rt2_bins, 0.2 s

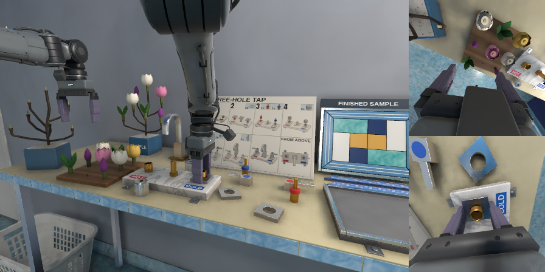R 320 -239 38, 0 1 -100, -96 28 0, 54. L 390 173 196, 0 0 -100, 0 -100 0, 94. Base. Camera -267 -299 275, 98 9 -20, 9 -100 0

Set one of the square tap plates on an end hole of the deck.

0 128 128 128 128 128 128 80 128 128 128 128 128 128 0 128 128 128
